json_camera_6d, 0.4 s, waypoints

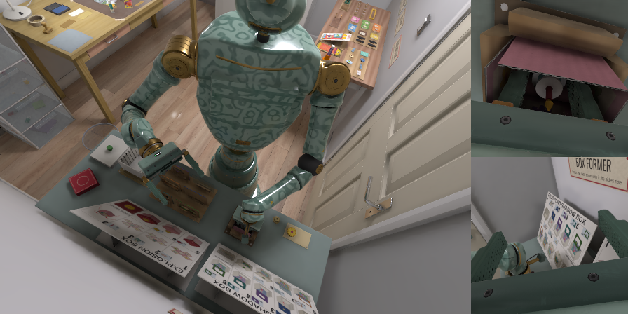R -142 78 605, 67 70 -23, -72 56 -40, 110. L 39 284 939, -10 50 86, -89 -42 15, 44. Base. Camera 963, 10 -51 -86
{"right": {"position": [-0.142, 0.078, 0.605], "rotation": [0.156, -0.437, -0.886, -0.722, 0.562, -0.404], "gripper": 0.110}, "left": {"position": [0.039, 0.284, 0.939], "rotation": [-0.436, 0.753, -0.492, -0.894, -0.423, 0.145], "gripper": 0.044}, "base": [0.000, 0.000, 0.000]}

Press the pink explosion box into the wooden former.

{"right": {"position": [-0.142, 0.077, 0.605], "rotation": [0.157, -0.438, -0.885, -0.721, 0.561, -0.405], "gripper": 0.110}, "left": {"position": [0.038, 0.287, 0.946], "rotation": [-0.436, 0.751, -0.496, -0.894, -0.423, 0.146], "gripper": 0.044}, "base": [0.000, 0.000, 0.000]}
